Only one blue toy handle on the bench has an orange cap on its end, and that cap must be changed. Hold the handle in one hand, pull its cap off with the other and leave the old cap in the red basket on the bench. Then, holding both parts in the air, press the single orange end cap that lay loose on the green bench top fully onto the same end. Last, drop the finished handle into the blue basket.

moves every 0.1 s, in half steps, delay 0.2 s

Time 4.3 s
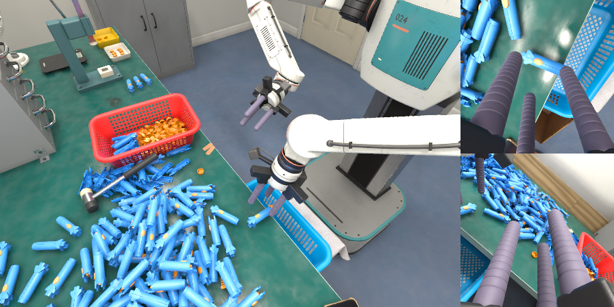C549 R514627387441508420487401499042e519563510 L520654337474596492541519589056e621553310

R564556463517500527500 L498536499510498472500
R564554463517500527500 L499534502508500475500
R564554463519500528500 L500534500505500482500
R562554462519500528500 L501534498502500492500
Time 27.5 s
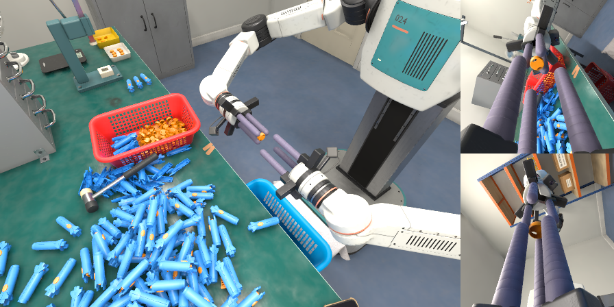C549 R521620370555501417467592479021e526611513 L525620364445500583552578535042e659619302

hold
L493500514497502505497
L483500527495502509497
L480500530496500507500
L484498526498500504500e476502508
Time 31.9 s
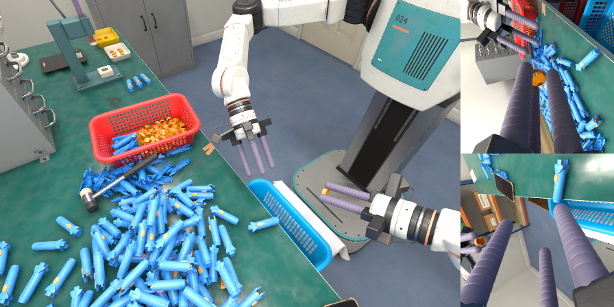C549 R520636349528569433415550516060e515585487 L553620323427539556538591487021e700591295

R507518461520502531500 L518498478488496501500
R504516462520502531500 L509498491
R501518467520502531500
R501522476521502529500 L500498504499500502500
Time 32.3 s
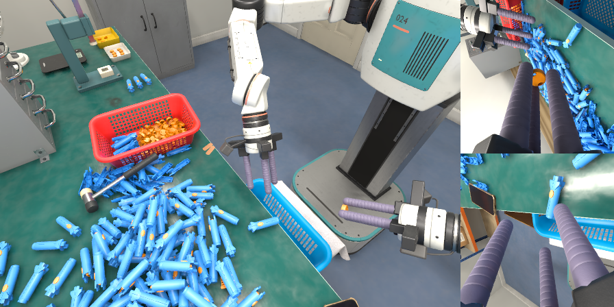C549 R522640339510582444406527523060e515574470 L559620315424544547538590477021e705587296

R500526487519502528500 L500496504
R497530496517502527500
R496528503515502523500
R497520505510502519500
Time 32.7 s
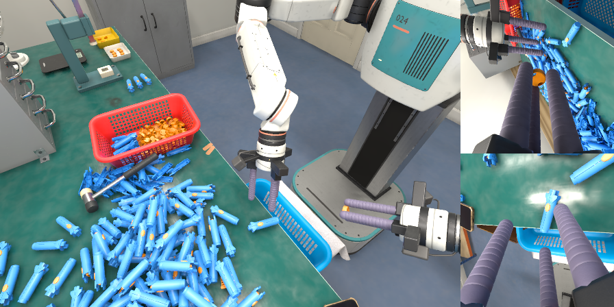C549 R522646334490590457404502526060e519567456 L559620315423544547537590477021e705586296

R499512506507502513500
hold
hold
hold
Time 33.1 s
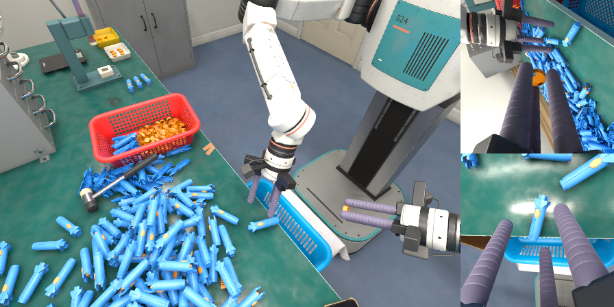C549 R521650334479591464404488527060e521564451 L559620315423544547537590477021e705587296

hold
hold
L500498504
R498498504
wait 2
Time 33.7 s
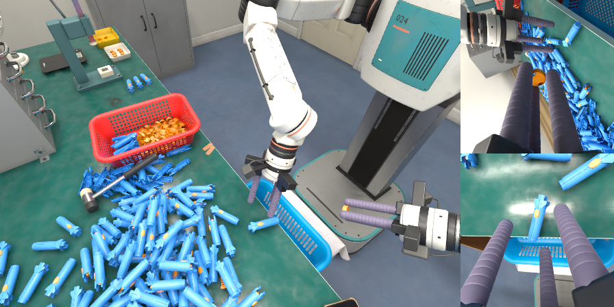C549 R521650334479591464404488527060e521564451 L559620316423544547537590477021e705587296

hold
R500508500509498496496
R499520497519498490500
R498530495525500486500
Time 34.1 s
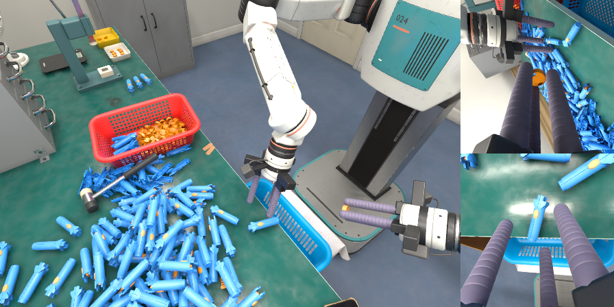C549 R520651334480592467404489526060e521565450 L559620316423544547537590477021e705587296

R497534494529500483500
R498534495529498483500
R500532496526498484500
R499530497523500487500
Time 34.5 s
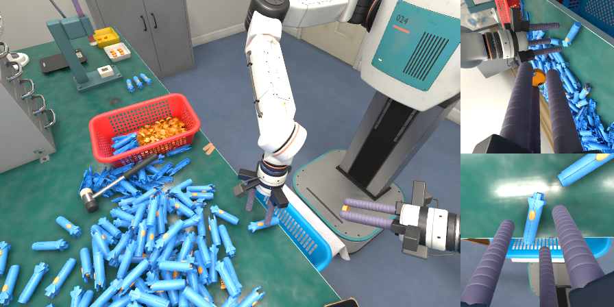C549 R520659333492599487403495524056e528569436 L559620316423544547537590477021e705587296

R498532499518500491500
R500532500509500496500
R501530503
R498522504
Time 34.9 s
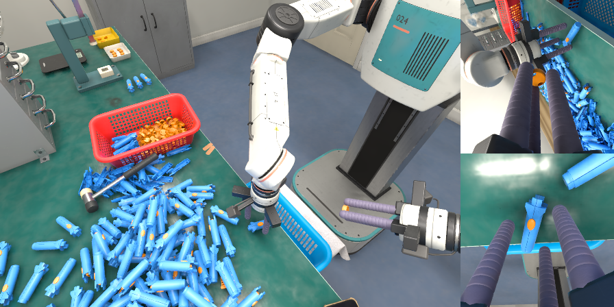C549 R520666332500600500403500523056e535575426 L559620316423544547537590477021e705587296

R500516504
R501508503
hold
hold
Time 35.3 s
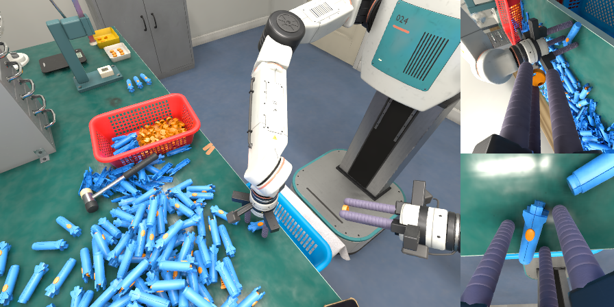C549 R519670332500600500403500524056e535578425 L559620316423544547537590477021e705587296

R501500503500500500460
R501500503500500500460
R501500503500500500460
R500500504500500500462
hold
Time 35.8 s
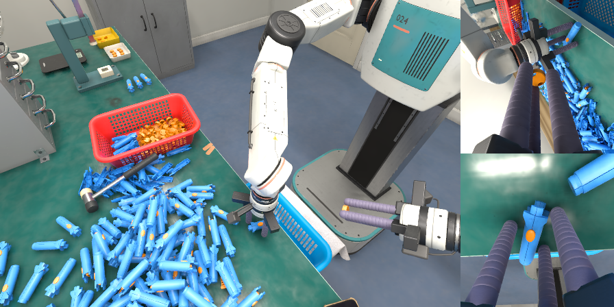C549 R520670331500600500403500523035e535578425 L559620316423544547537590477021e705587296

hold
R500470504 L491502509
R500442504500502500500 L481508515
R502432505494510495500 L479510518
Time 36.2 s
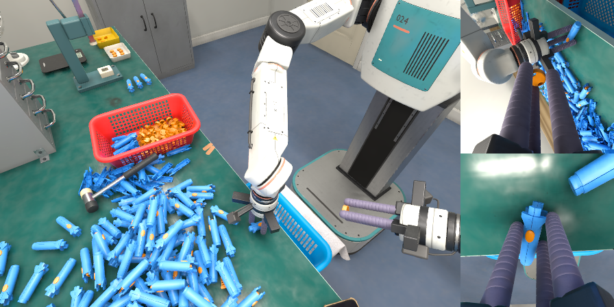C549 R519668332500600500403500523033e535576426 L558620316423544547537590477021e705587296

R505442507489520490500 L481510515
R503460511486526488500 L481508515
R505476512485528485500 L481510515
R506484510485528485500 L478510516
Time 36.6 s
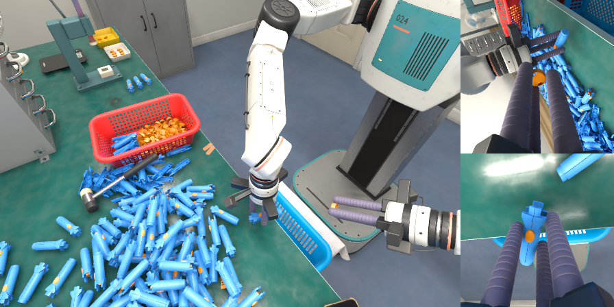C549 R520656333505600493407507536033e530570433 L553623319423544547537590477021e700590295

R506484510484528487500 L478510516
R506484510484528487500 L481510515
R503482511483530485500 L481510515
R503484511483530485500 L481510515
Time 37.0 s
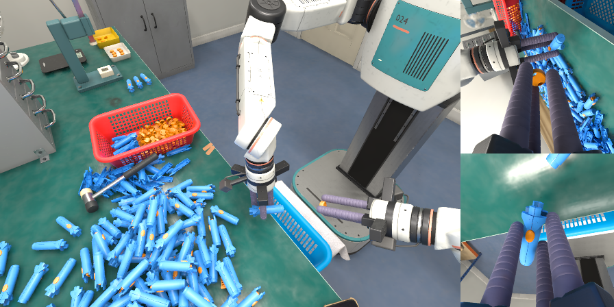C549 R521653334511597479418521553033e523572444 L548626322424544547537590477021e696593294

R503484511484528487500 L480510517
R504482509484528487500 L481510515
R504482509485528485500 L481508515
R502482510485528485500 L479510514
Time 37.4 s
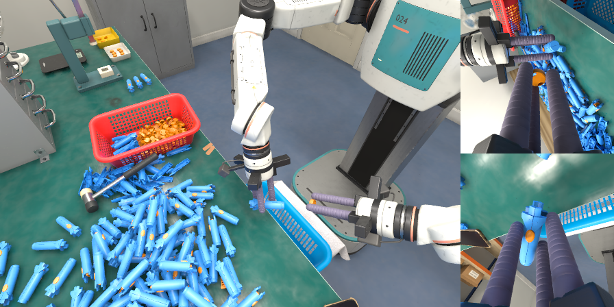C549 R521650336515592464435536567033e519575456 L544628325424544547537590477021e691595294

R502484510484528487500 L479510514
R502486510484526487500 L481510515
R502484510486524488500 L481508515
R503486508488520492500 L481508515
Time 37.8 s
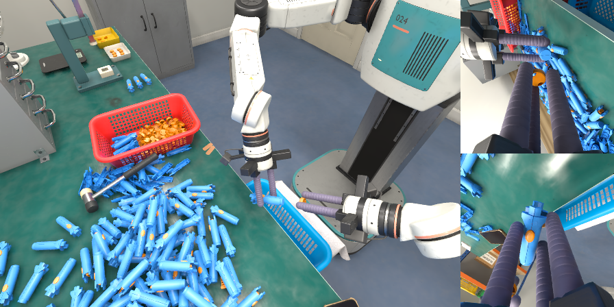C549 R522646338515586451454550573033e516579467 L539631328424544547537590477021e686598293

R502490505492514494500 L482508513
L490506511
R501498503
L502498501
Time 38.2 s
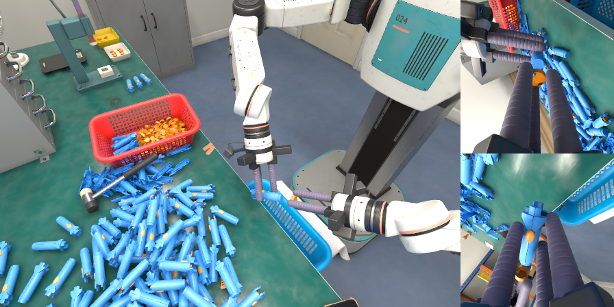C549 R522645339514582444465557575033e515581472 L535633330423544547537590477021e682600293

hold
L498498504
L490504511498496499500
L480510517497496501500
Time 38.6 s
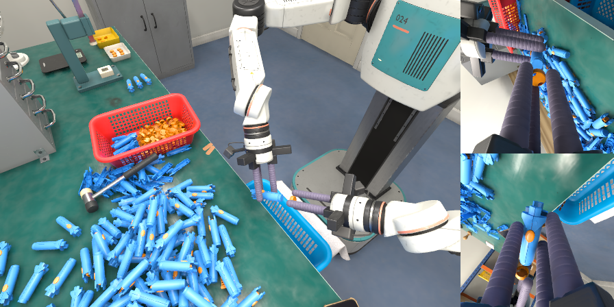C549 R522645339514582444465556575033e515581472 L535633330423544547537590477021e682600293

L479510514504506502500e471532508
L486508506512520502500
L490506506517524502500
L491502509514522503500
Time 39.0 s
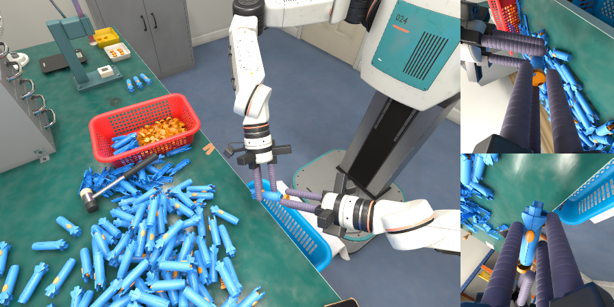C549 R522645339514582444465556575033e515581472 L531636332426542552536591478021e677605294

L493500510508514502500
L496498507
L498498508
L499498511
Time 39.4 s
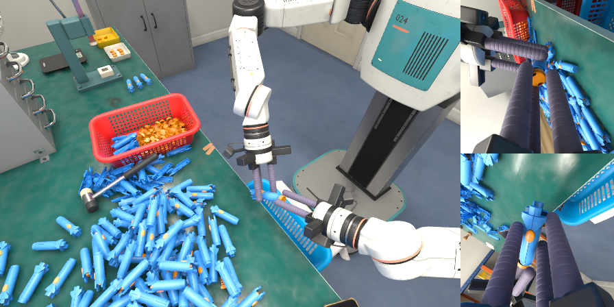C549 R522645339514582445465556575033e515581472 L530637333432537563532593481021e672609296

L499500511496494500500
L499498511492486498500
L498498508488480498500
L498500508485478499500
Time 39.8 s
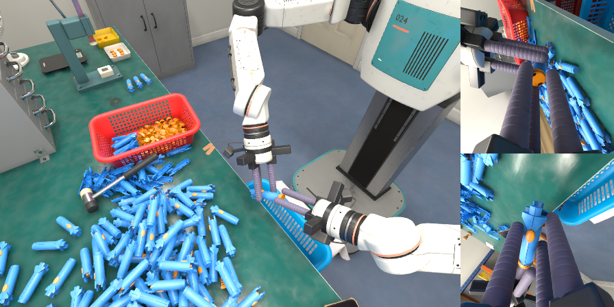C549 R522645339514582445465556575033e515581472 L530637334429539559534592480021e674608295

L496502507488478498500
L494504508488480498500e500488496
L490506511488482498500
L488508514489482499500
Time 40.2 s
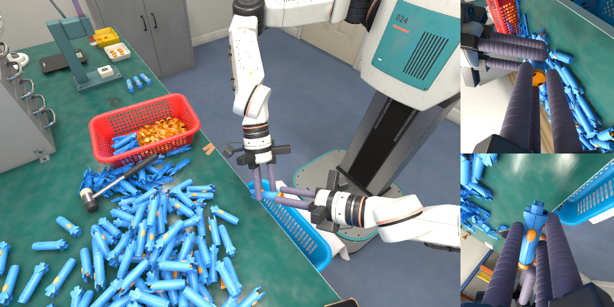C549 R521645339514582445465556575032e515581472 L529637335421545542539589476021e676602294

L487506516493488501500
L489504517497494501500
L492504512503502499500
L496504507507512499500
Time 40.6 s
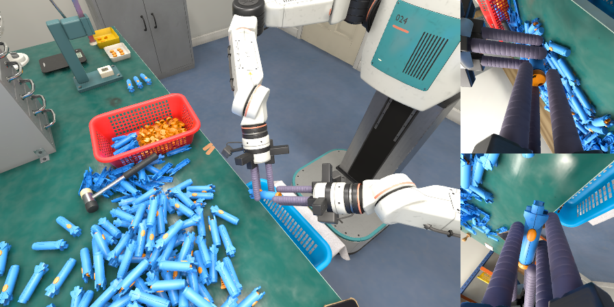C549 R520646340513583445465556575032e515581473 L527638335418547531541588475022e676601293

L499502502509516500500e491516504
L498502499511516501500
L493506501511518501500
L489508503511520501500
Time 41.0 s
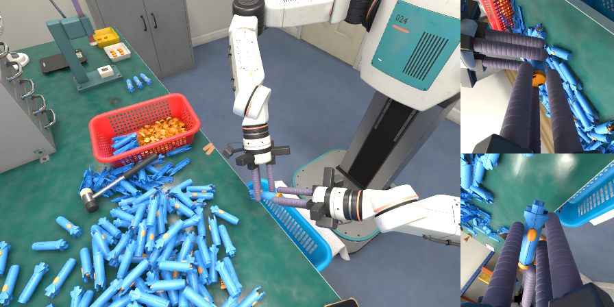C549 R521646339513583445466555576032e515581472 L528638334421545542538589477022e675603294

L486508506511516501500
L487506507508510502500
L492506507502502501500
L495504506496494500500
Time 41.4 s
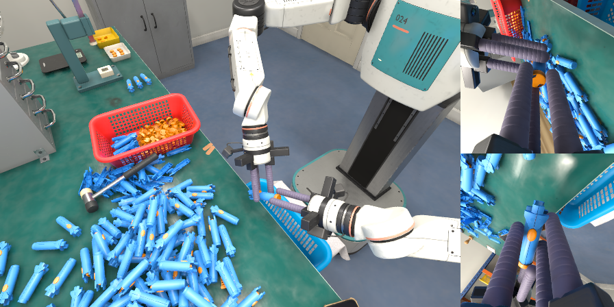C549 R520646339512583445466555577032e515581472 L526638335427540556535592479022e671608296

L500502504489484499500
L504500505485478499500
L500500509485478499500
L495502513488480498500
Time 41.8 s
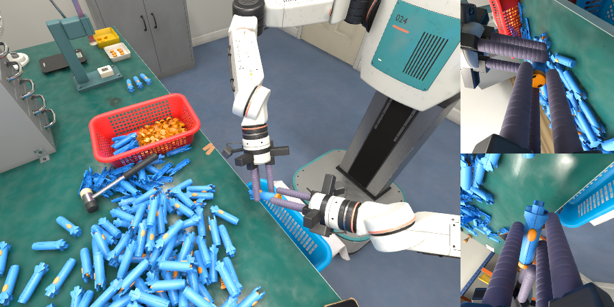C549 R521646339513583445465556575032e515581472 L527638335423544546537590477022e674604294

L490506515492484498500
L489506517494488499500
L494504512499498502500
L499502506506510501500e491514504
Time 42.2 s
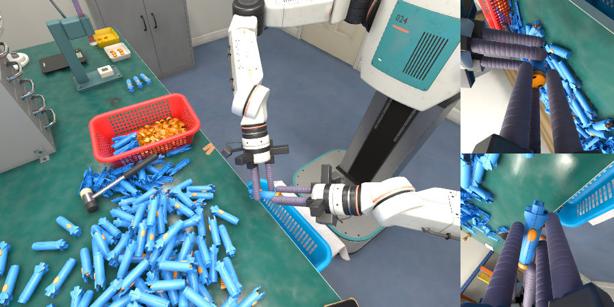C549 R520646340513583445465556575032e515581473 L527638335418548532541588475022e675600293

L503500504509516500500
L506496501508514502500
L510494498506510501500
L511492497
